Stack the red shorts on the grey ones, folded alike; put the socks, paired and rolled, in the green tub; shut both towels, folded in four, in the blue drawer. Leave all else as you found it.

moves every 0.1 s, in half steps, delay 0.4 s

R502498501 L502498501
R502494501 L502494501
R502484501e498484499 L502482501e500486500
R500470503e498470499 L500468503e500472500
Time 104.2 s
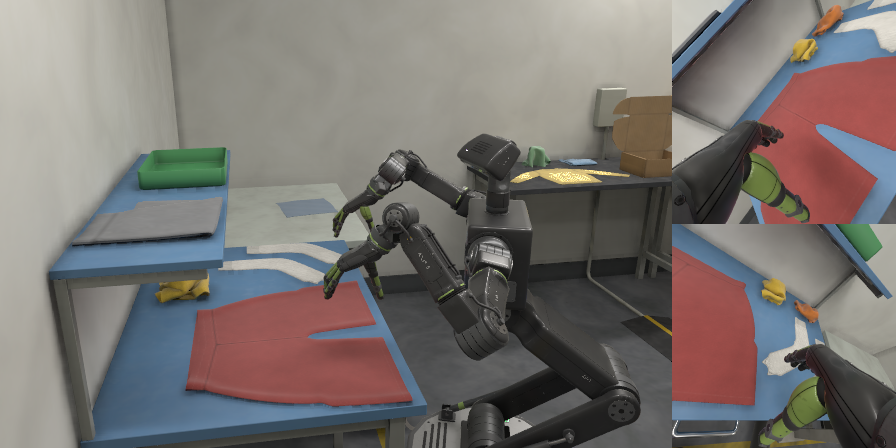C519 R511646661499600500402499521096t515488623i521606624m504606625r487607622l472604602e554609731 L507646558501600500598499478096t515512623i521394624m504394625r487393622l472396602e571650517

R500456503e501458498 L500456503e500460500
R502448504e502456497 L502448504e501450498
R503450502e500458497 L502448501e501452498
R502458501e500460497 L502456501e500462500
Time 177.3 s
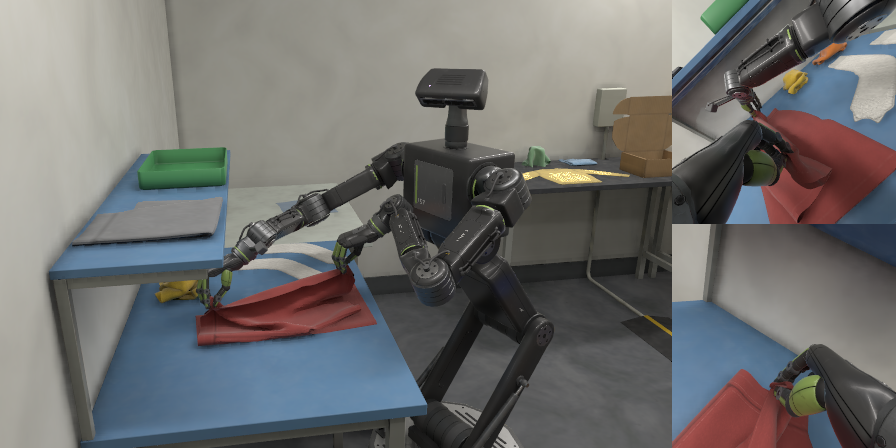C519 R415668592482593469408473472000t517542622i522555627m509554627r488547621l473549609e479633685 L503660629481598499598519503000t514441616i525439627m504445624r488448622l473446609e552639558

R494514518494498491500e497496515 L500536534501500496500
R494512518493498493500 L500534534
R494512518494500491500 L501532533502500497500
R495504511496500495500 L504520522501500498500
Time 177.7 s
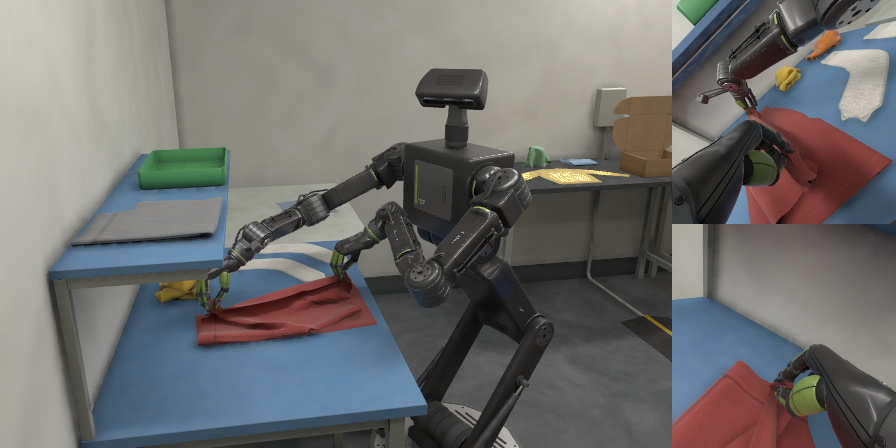C519 R414672596490593465406480472000t517542622i522555627m509554627r488547621l473549609e479634689 L502668636483599499599517504000t514441616i525439627m504445624r488448622l473446609e551643564

R498498503
hold
hold
hold
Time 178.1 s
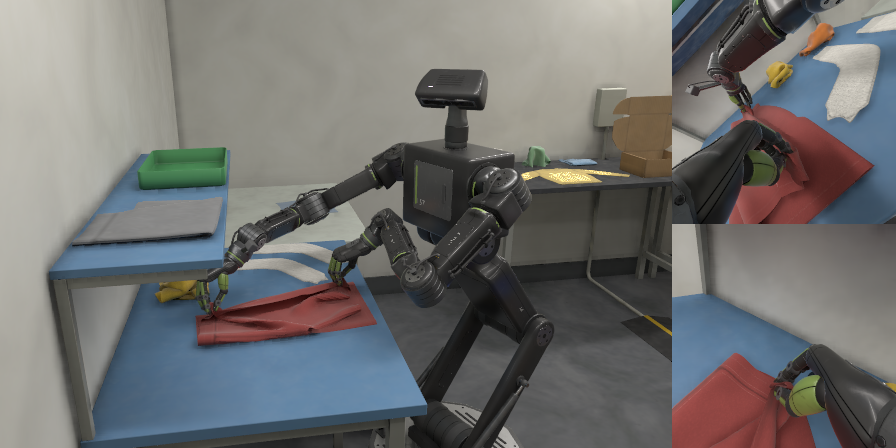C519 R413675600498592461405486472000t517542623i522555627m509554627r488547621l473549609e479634692 L501675643486599499599514505000t514441616i525438627m504445624r488448622l473446609e550646571

R499494502497500500500i496474487 L508500506
R495494506491500499500t503533482i496475488m496487492r500501500l499501500 L506498512t505485490i494525489m501507496
R493494513485498497500t500517493i498487494m496494496r500506501l499506500 L506498519t503502500i495515494m501502499r500496500l499496500
R493496517481498496500t498497500i498503499m497504498r500508500l499510500 L506496522t501520507i495505498m500496501r500492500l499492500
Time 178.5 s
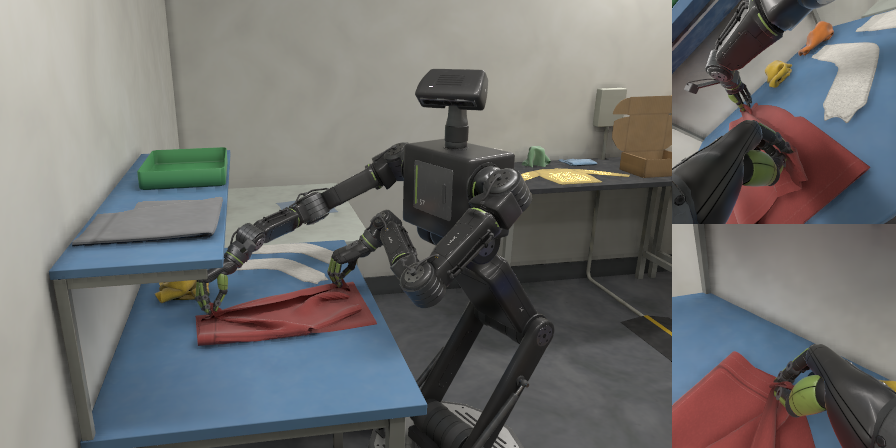C519 R413676601498592461405486471000t517542623i522555627m509554627r488547621l473549609e479634692 L500676643485599499599515505000t514441616i525438627m504445624r488448622l473446609e550647572

R491494516479498495500t499494501i498505499m499506499r500511500 L509496521t500527508i493501499m500493502r500491500l501494500
R491494516479498495500t499487501i498512499m499513499r500514500l500512500 L510494520t501534508i496498498m500490501r500490500l500491500
R494496515481498496500t499491501i499509499m499507500r500508500l500507500 L509494514t500528505i497500498m500493501r500495500l500495500
R494496515482498494500t500484500i500511500m500510500r500510500l500509500 L508492513t500514501i499492500m500491500r500492500l500492500
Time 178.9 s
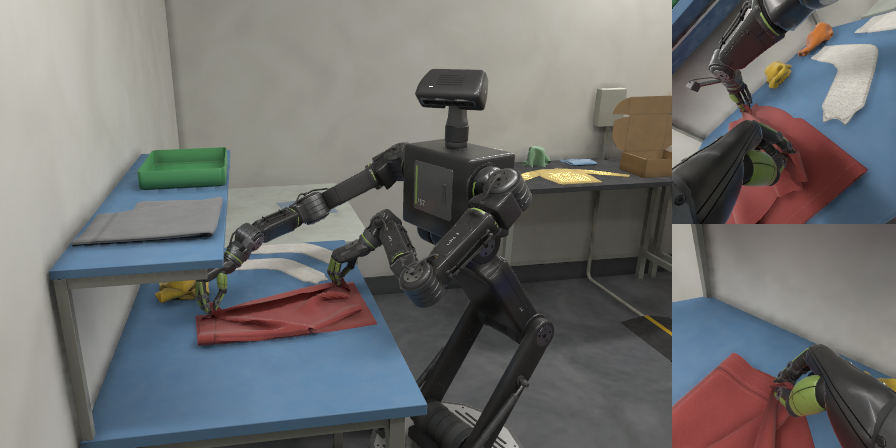C519 R413676602501590456405487471000t516541623i523554626m505553626r488549622l472551609e479635695 L500676645485599499599515505000t515441616i529439626m504445623r488447622l473445609e549647573

R494494515482498494500t500494500i501505500m500504500r500505500l501507500 L508492513t500503500m500494501l500493500
R494494518487498498500t500493500i501507500m500508500r500509500l501510500 L508490513t500502499i501491500m500492500r500492500l500491500
R492494521493500500500t500498500i500505500 L508486516500502500500t500501500i500495500
R494490523t500495500i500507500m500507500r500508500l500508500 L507484515500504500500t500505500i500493500m500493500r500493500l500493500
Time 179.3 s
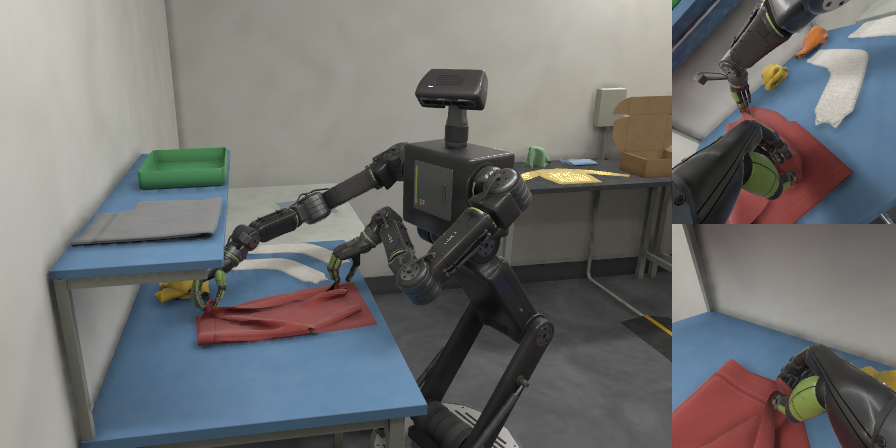C519 R410675605505582443405486472018t515530624i520563625m504564625r488563622l472564609e480636700 L501675649486599499599514504021t516473624i521437625m504437625r488436622l472435609e548647577

R495490524m500505500 L505482514500504500500t500505500i500495500l500495500e489488509
R496488522502500501500t500495500i500505500m500505500r500505500l500505500 L503480512500504500500t500505500i500494500m500495500r500495500l500494500
R499488519503500502500t500495500i500504500m500505500r500504500l500504500 L503480510t500505500i500496500m500496500r500496500l500496500
R502488518505502504500 L504480505i500497500l500497500
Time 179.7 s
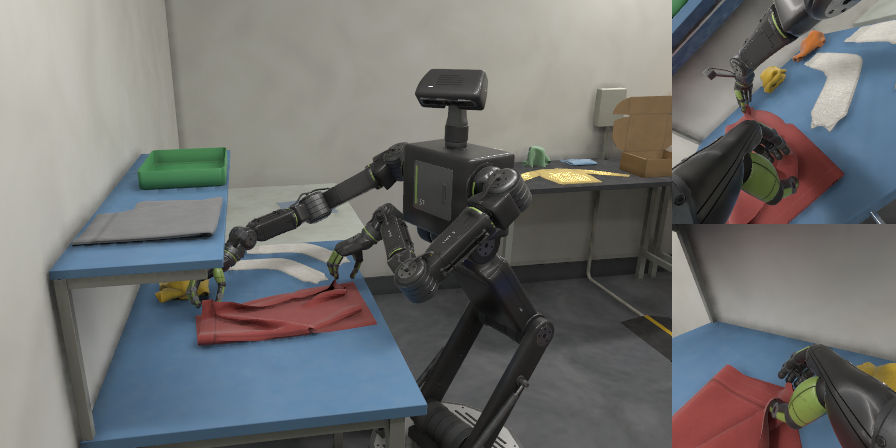C519 R408674609507576436405486472035t515521624i521571625m504571625r488572622l473574609e480637703 L503673653486599499599514504035t515478624i521429625m504429625r488428622l472426609e546647580

R504484518506502505500t501497500i500503500m500503500r500503500l500503500 L502480504502502501500t500503500i500497500m500497500r500497500l500497500
R506484516508502506500 L502482504500502503500
R506482516508504506500t500498500i500503500m500502500r500503500l500503500 L502482504t500503500i500497500m500497500r500497500l500497500
R508482516508504506500t500498500 L502480504499502502500t500502500
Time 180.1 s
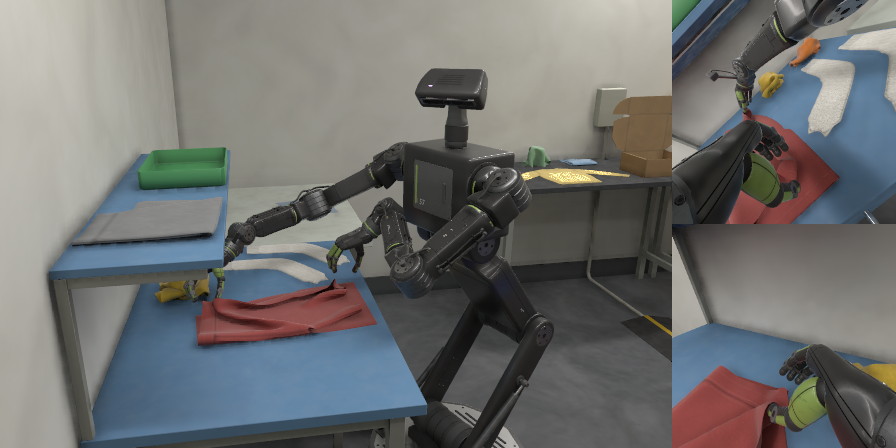C519 R407672614507577436405485472046t514516624i521577625m504578625r488578622l472580609e480635707 L503670655486599500599514501046t515484624i521422625m504423625r488422622l472420610e544645582

R508480516508502506500t500497500i500502500m501502500r500503500l500502500 L500480503t500503500i500498500m500497500r500497500l500498500
R510480517508502506500 L502480501
R511478515508502506500t500497500i500502500m500503500r500502500l500502500e499488519 L502480501502500501500t500502500i500498500m500498500r500498500l500498500
R512476514508502506500e497486518 L500478503500502503500e488482499
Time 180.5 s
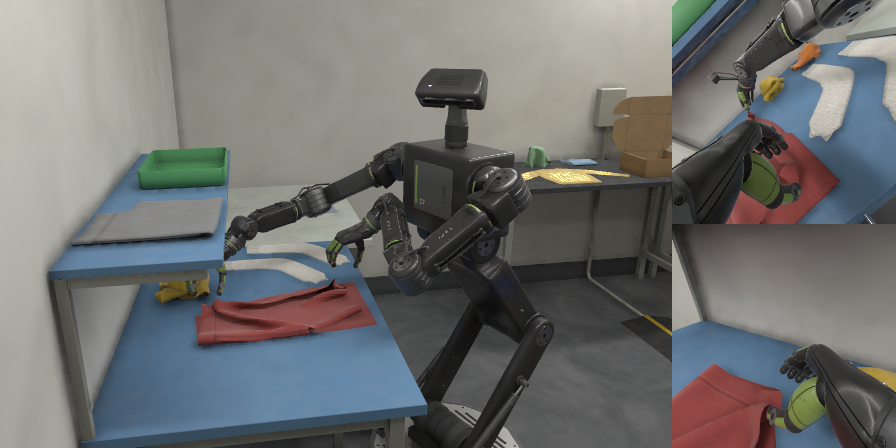C519 R407669618502580440405483474052t515513624i521580625m503581625r488581622l472583609e480634711 L503666656485599500599515500052t515487624i521419625m504420625r488419622l472416610e543644583

R513474512508502506500t500498500i500503500m500503500r500502500l500502500 L500478503t500502500i500497500m500498500r500498500l500498500e482474497
R515474513508504506500 L500478500t500502500e484474496
R516472512508504506500t500498500i500503500m500502500r500503500l500502500 L500480500500502500500t500503500i500497500m500497500r500497500l501498500e486474495
R519472511508502506500t500498500 L500478500e486474495
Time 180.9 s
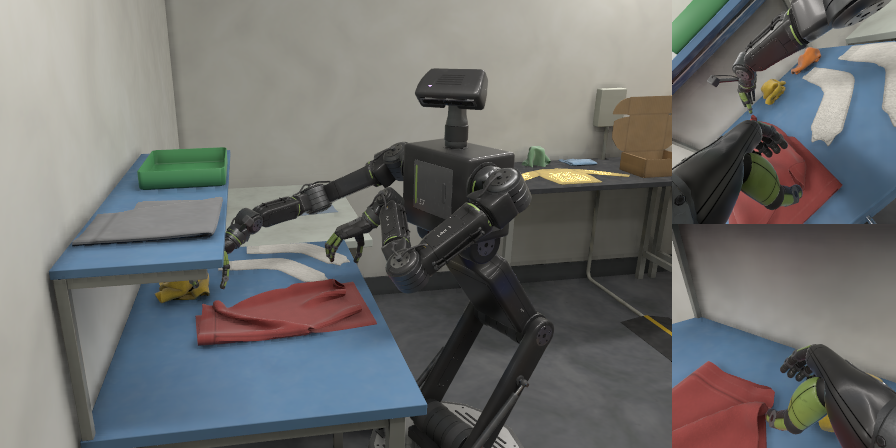C519 R408667621498583445405481474056t515511624i521582625m504582625r488583622l472585609e481632715 L503663657485599500599515500057t515489624i521418625m504417625r488417622l472414610e542643584

R519474508508502506500 L500480500500500503500i500499500e487476498
R514482505 L501486498
hold
hold
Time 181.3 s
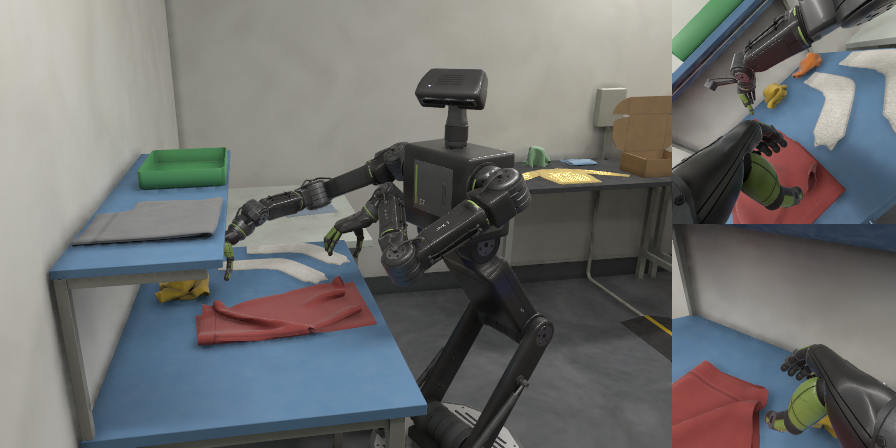C519 R410661625492586450406477476062t515509624i521585625m504586625r487586622l472588609e481630719 L502658657484599500599516498062t515491624i521414625m504415625r488414622l472412609e538637583

hold
hold
hold
R505498496 L504500498
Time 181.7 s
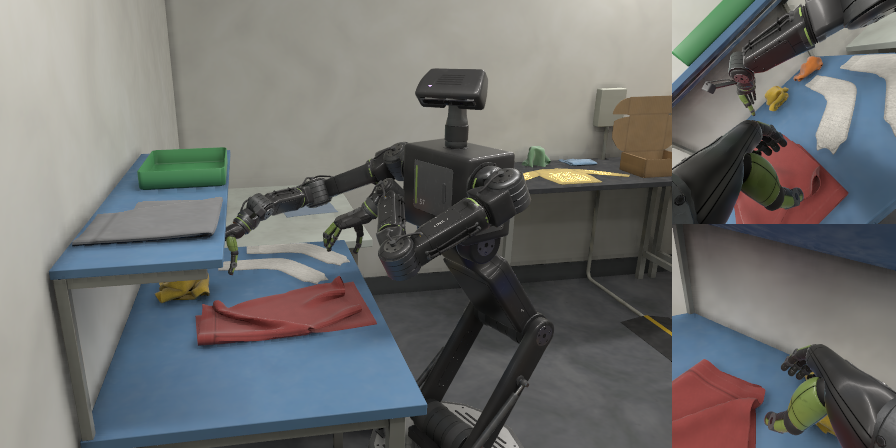C519 R413657627489588454406476476064t515507624i521587625m504586625r487587622l472589609e481629721 L502655657483598500598517498064t515493624i521413625m504413625r488413622l473412610e537634583

hold
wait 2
B500501496
B499505484
R503496500 B498511468
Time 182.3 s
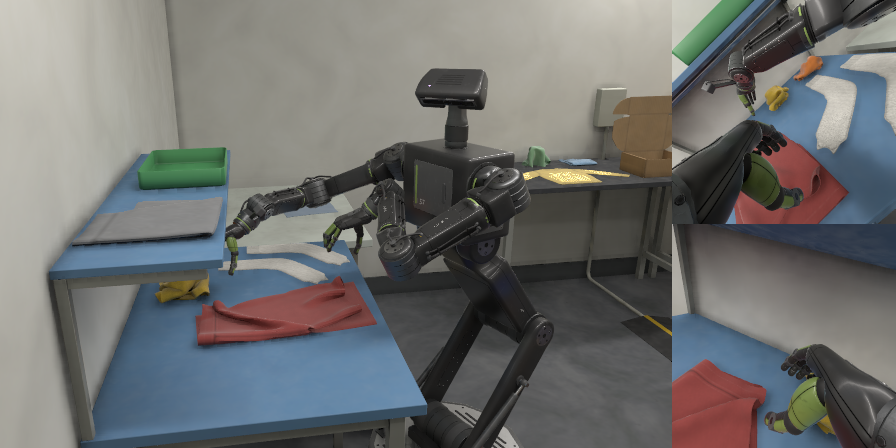C519 R413658626489588454406476476064t515507624i521587625m504586625r487587622l472589609e481629721 L502655657483598500598517498064t515493624i521413625m504413625r488413622l473412610e537634583

B498517453
B498521442
B498523435
B498523433
B498522436
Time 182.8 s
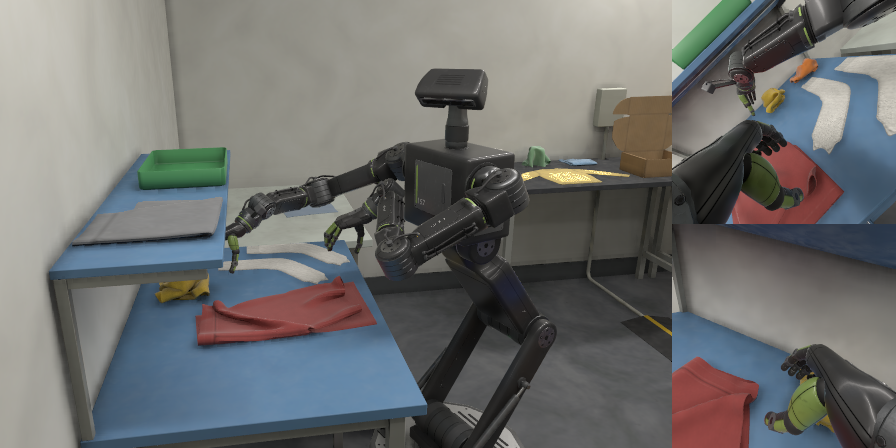C519 R413658631488588454405476479064t515507624i521587625m504586625r487587622l472589609e486629724 L502656659483599501598517495064t515493624i521413625m504413625r488413622l473412610e535634583

B498520443
B498515455
B498510470
B499505487
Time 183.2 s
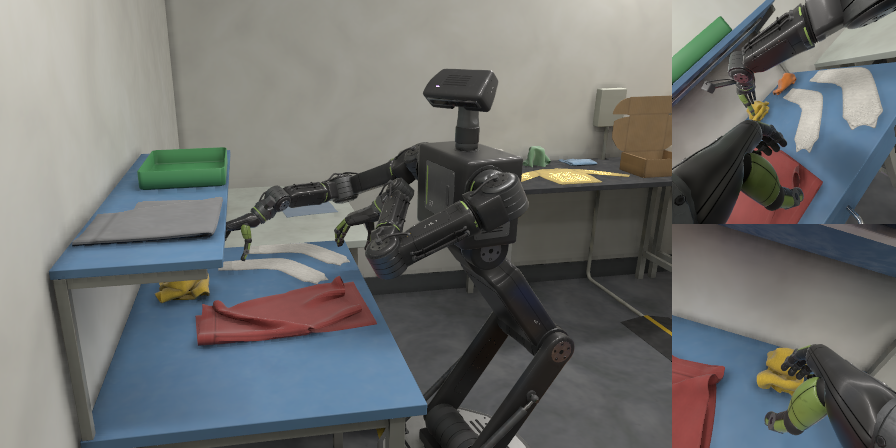C519 R418657658479588457403476499064t515507624i521587625m504586625r487587622l472589609e506629734 L512655667483598504595518475064t515493624i521413625m504413625r488413622l473412610e528634586

hold
hold
hold
hold
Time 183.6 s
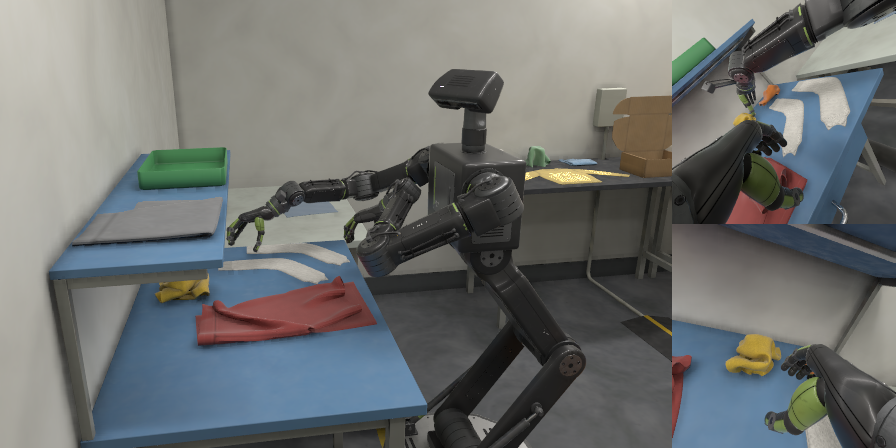C519 R424657675473588461404476512064t515507624i521587625m504586625r487587622l472589609e523629738 L518655671484598507591518462064t515493624i521413625m504413625r488413622l473412610e523634589

hold
hold
hold
hold
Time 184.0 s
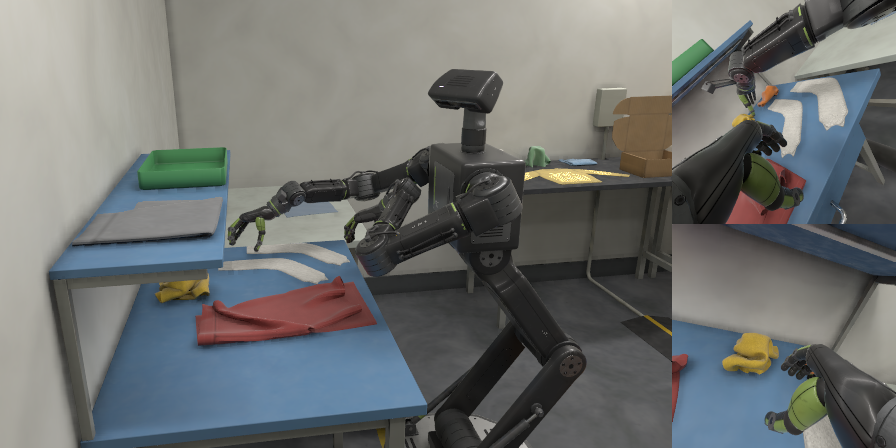C519 R424658676473588461404476513064t515507624i521587625m504586625r487587622l472589609e523629738 L518655672484598507591517461064t515493624i521413625m504413625r488413622l473412610e523634589

R504494488506494499500t500499500m500501500l500501500 L490498459501494498500t500501500e485474459
R509490477510488497500i500501500r500501500 L478496418502490497500i500499500m500499500r500499500l499498499e474448417
R512488469511484495500 L471496403501488496500e485460405
R515490469511484495500t500498500i500502500m500502500r500502500l501501500 L470496405501488496500t500501500i500498500m500498500r500498500l499497499e503486411
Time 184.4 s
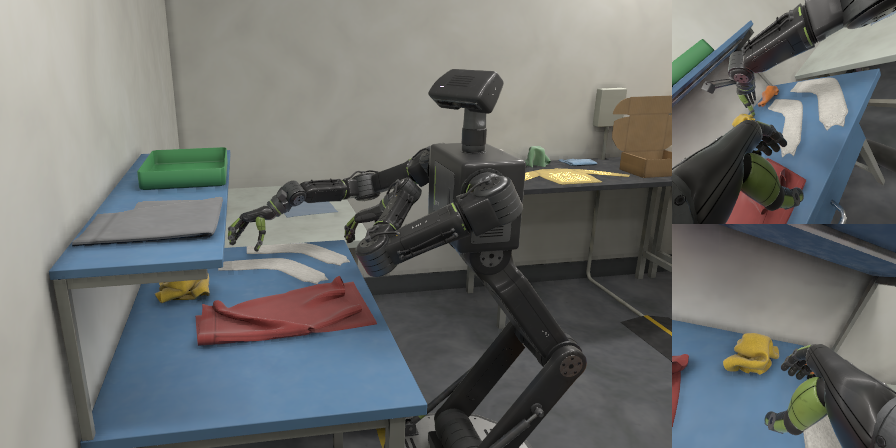C519 R424658676473588461404476513064t515507624i521587625m504586625r487587622l472589609e523629738 L518655671484598507591517461064t515493624i521413625m504413625r488413622l473412610e523634589

R517490473512486497500t500499500r500501500 L470496412501488496500t500501500m500499500r500499500e512494412
R523494472512486497500t500498500r500501500l500502499 L469498416501488496500t500502500m500499500r500499500e519496415
R524492470511484495500t500499500 L470498419501488496500e524496419
R528496468511484495500i500501500m500501500r500501500 L467498419501486496500i500499500m500499500r500499500l500497499e526492423
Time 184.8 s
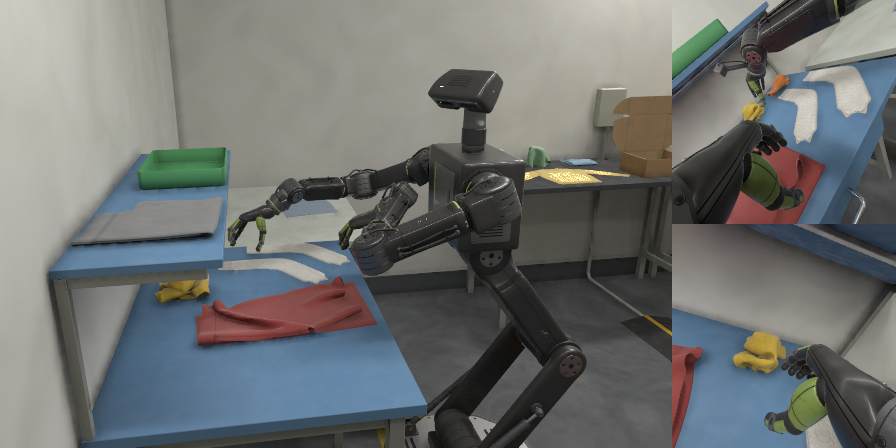C519 R426656671478591465403478502065t515507624i521587625m504587625r487588622l472589609e521628737 L513655655486599506594515469066t515493625i521413625m504413625r488412622l473413610e520627575

R529494467511486495500t500499500 L466498421501486496500t500501500
R532494466511486495500i500501500m500501500r500502500 L465498423500488497500t500501500i500499500m500498500r500498500l500497499
R535496466512484497500t500499500 L464498427501488496500i500499500
R535496466512484497500t500498500i500501500m500501500 L463496429501488496500t500502500i500499500l500498499
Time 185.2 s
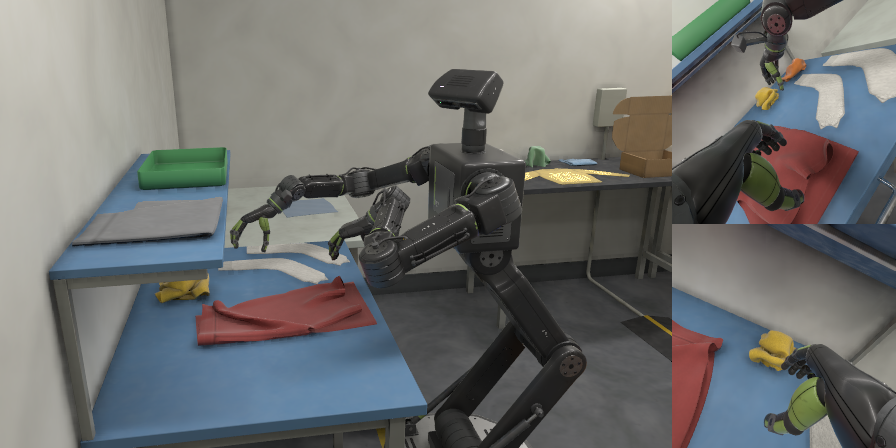C519 R431656666485594471402481489068t515505624i521589625m504589625r487589622l472591608e519626735 L506655637489599506597512478068t515495625i521412625m504412625r488411622l473411609e524626556

R537496465511484495500 L463498431501488496500i500499500
R540498465511486495500t500498500i500502500m500502500r500501500l501501500 L461498435501488496500t500502500i500498500m500499500r500499500l500498499e528484454
R546502464511492495500 L458502438501490498500e528484458
R553506464509498494500t500498500i500502500m500502500r500502500l500502499 L457506440501494498500t500502500i500498500m500498500r500498500
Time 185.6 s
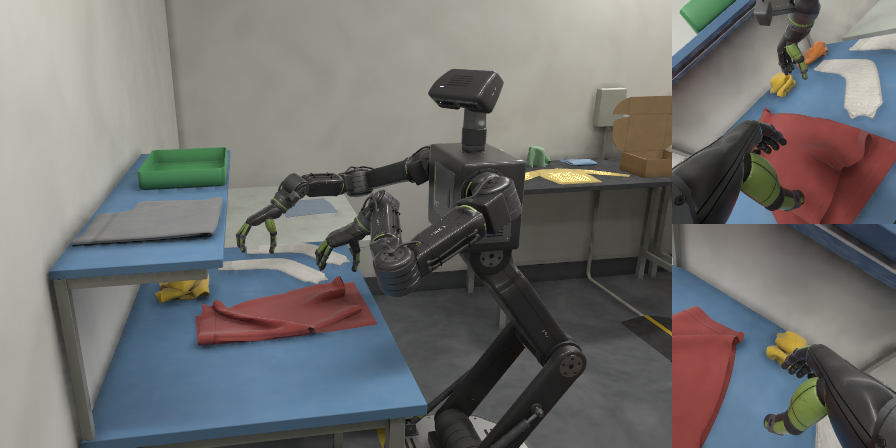C519 R438655659490597478404485477070t515504624i521589625m504590625r487591622l472591608e517624733 L497655621492599506599509487071t515496625i521410625m504410625r488409622l473408608e530624540

R566514464509500494500 L459514441501496496500l499496499
R579522463509500494500t500498500i500502500m500502500r500502500l499502499 L457522444501496496500t500502500i500498500m500498500r500498500l499495498
R587526462509500494500 L454526447502498497500
R582526465506500495500e498514486 L455526453502498497500
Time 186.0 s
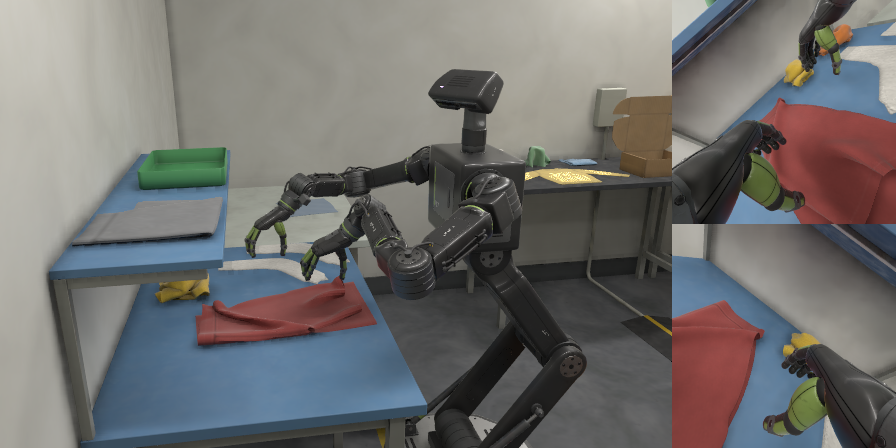C519 R447656651495599485406491468074t515502624i521591625m504591625r487592622l473593608e515624731 L488656606494600506600506495074t515498625i521409625m504409625r487409622l473410609e537621530

R551516480 L474516471
R519504494501500498500 L493504493
hold
Ll500501500
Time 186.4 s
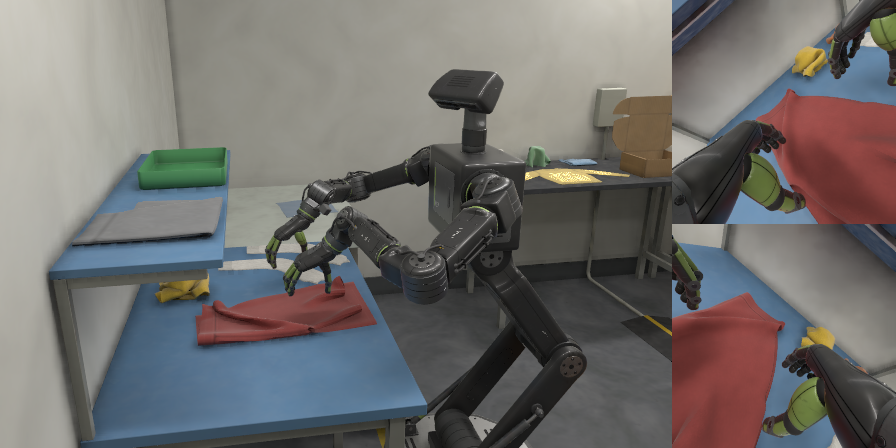C519 R464661643499600492405497468078t515500624i521593625m504593625r487593622l473591609e514627728 L478661594498600507600503497078t515500625i521407625m504407625r487407622l472405607e543621524

hold
Ll500501501
Ll500501501
R500498503 L502498504
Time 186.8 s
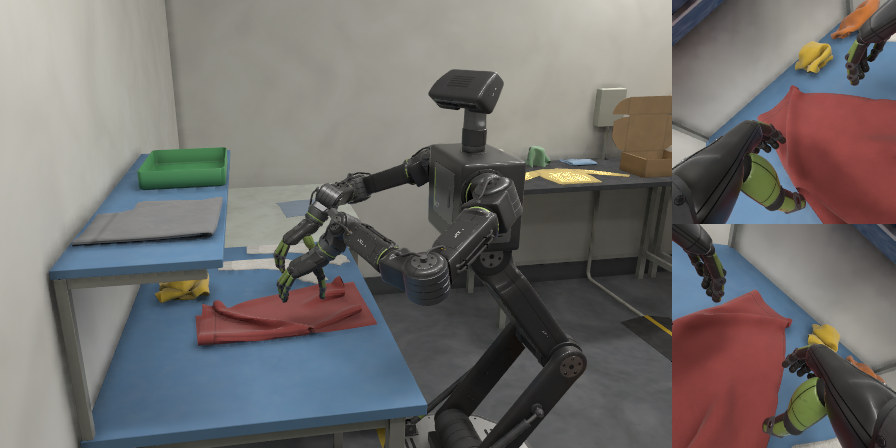C519 R468663642500600493405498468078t515500624i521593625m504593625r487594622l473591609e514628727 L476663592498600507600502497078t515500625i521407625m504407625r487407622l472405607e544621523

Ll500499500
hold
hold
R486514492 L496512502500498500500
R469532485 L492528504
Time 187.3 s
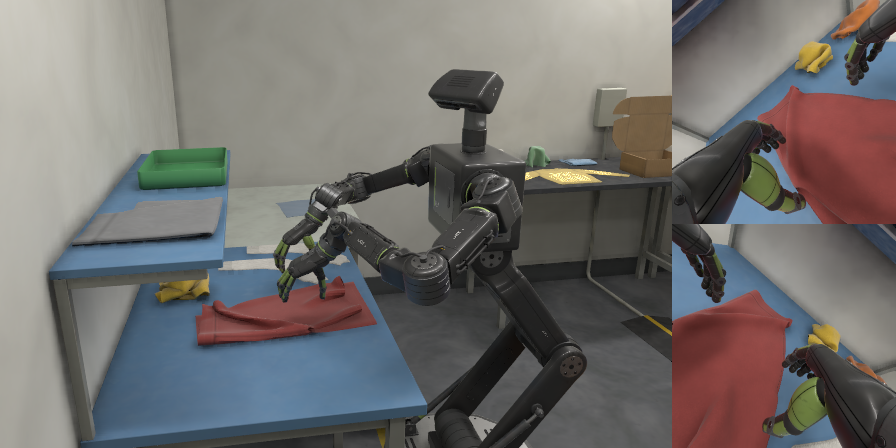C519 R468663642500600493405498468078t515500624i521593625m504593625r487594622l473591609e514628727 L476663592498600507600502497078t515500625i521407625m504407625r487407622l472406607e543621524

R464538481 L489538505500496500500
R466536483500500503500 L489536502499496502500
R465536484 L490536503500496503500
R469534485 L491534506
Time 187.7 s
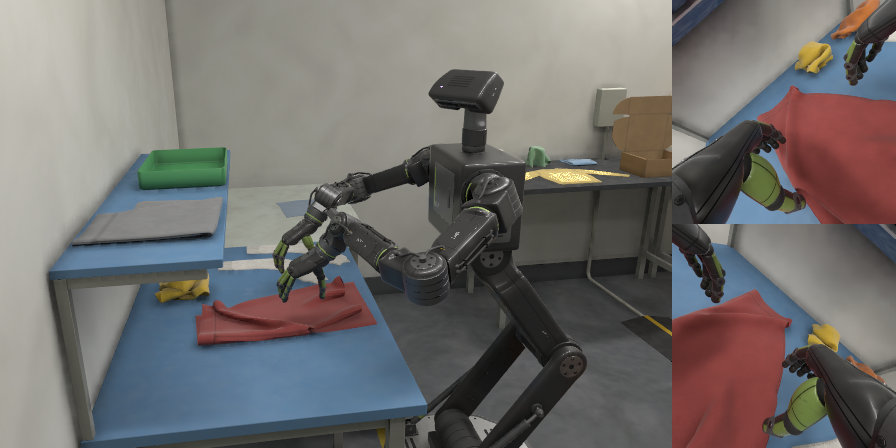C519 R467664641500600493405498468078t515500624i521593625m504593625r487594622l473591609e514629726 L475664593498600507600502498078t515500625i521407625m504407625r487406622l472406607e543622524

R483528490499500502500 L495528504e497508508
R495522496 L500518500
R502520501 L503514500
R502520501 L504516501
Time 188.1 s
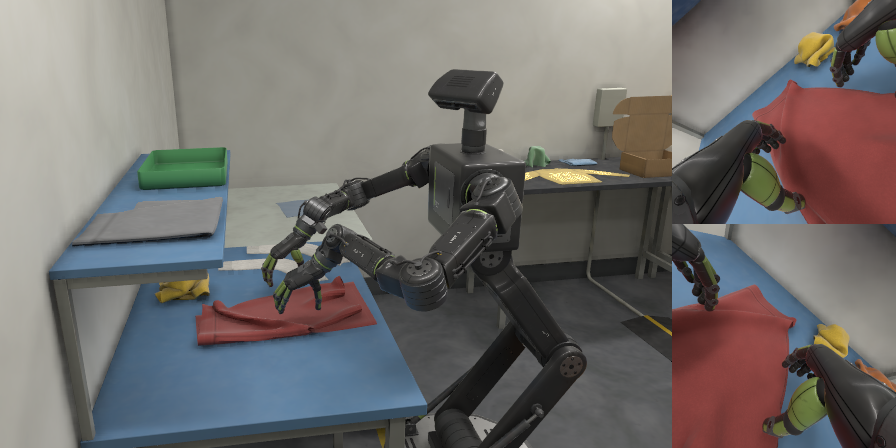C519 R458673637500600493405498468078t515500624i521593625m504593625r487594622l473591609e512632720 L473672594497600507600503501078t515500625i521407625m504407625r487406622l472406607e543627527

R502518501 L502516501
R502516501 L500516500
R502510501 L502508501
hold
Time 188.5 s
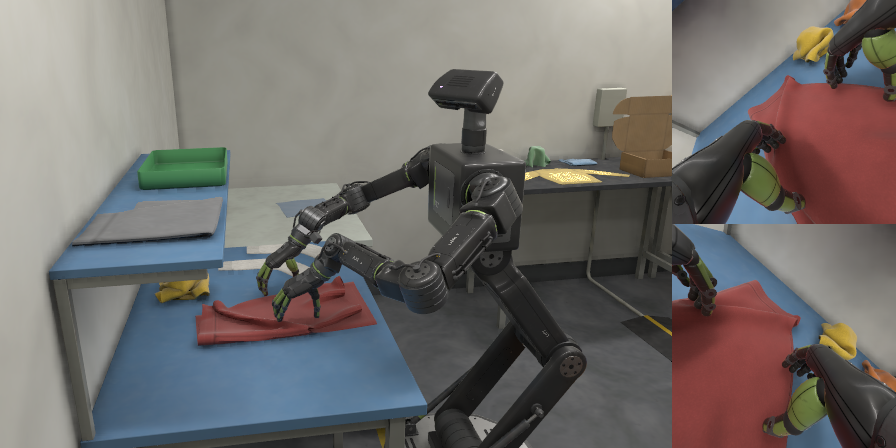C519 R456679636500600493405497468078t515500624i521593625m504593625r487594622l473591609e513635718 L472678594497600507600503501078t515500625i521407625m504407625r487406622l472406607e543628527

hold
hold
hold
R502502501
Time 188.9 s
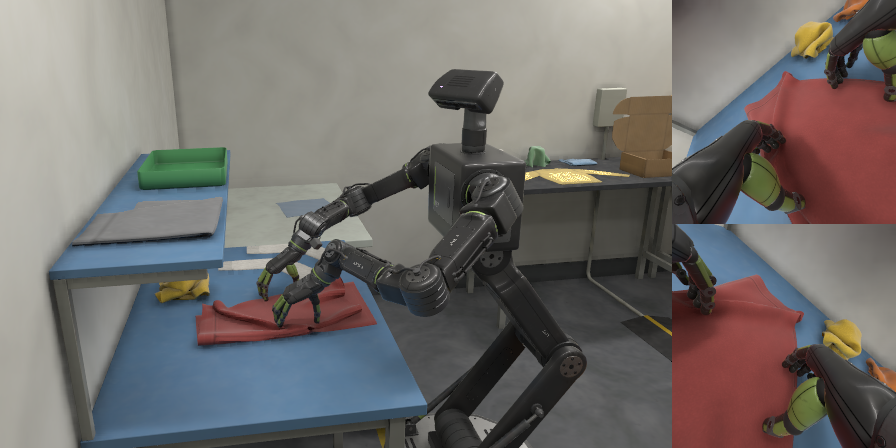C519 R456682636499600493405497468078t515500624i521593625m504593625r487594622l473591609e514636718 L472681594497600507600503501078t515500625i521407625m504407625r487406622l472406607e543630528

R502504501
hold
hold
R508502503m500500501
R514500505
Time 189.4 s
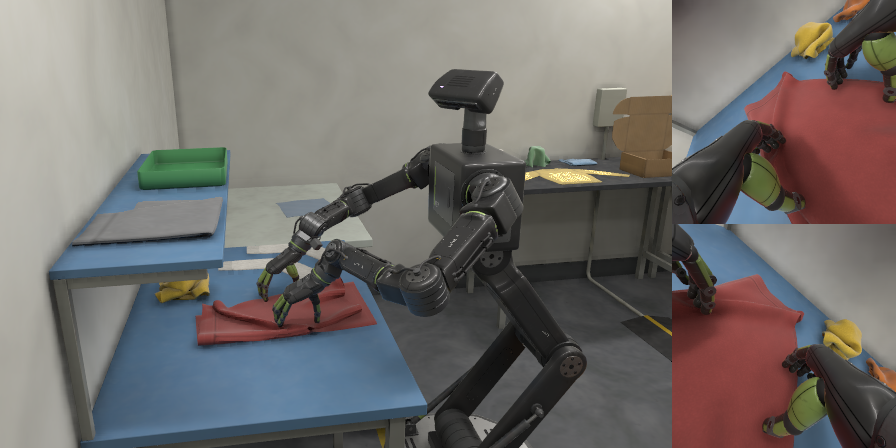C519 R456683636499600492405497468078t515500624i521593625m504593625r487594622l473591609e514636718 L472681594497600507600503501078t515500625i521407625m504407625r487406622l472406607e543630528

R518500506t501500500
R518502506
R518502506m501498500
R518502506t500498500
R518502506
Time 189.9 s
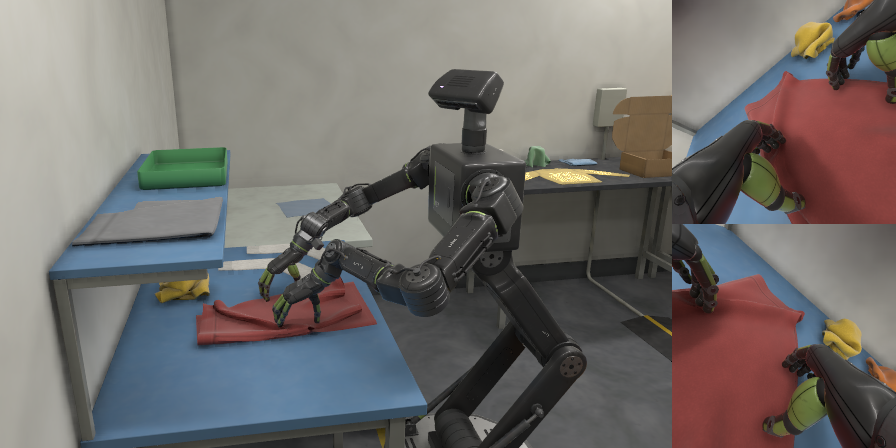C519 R457683637499600493405497468078t515501625i521593625m504594626r487594622l473591609e514637719 L472681594497600507600503501078t515500625i521407625m504407625r487406622l472406607e543630528

R518500506
R517500507t499497499e503496510
R517502507e503496510
hold
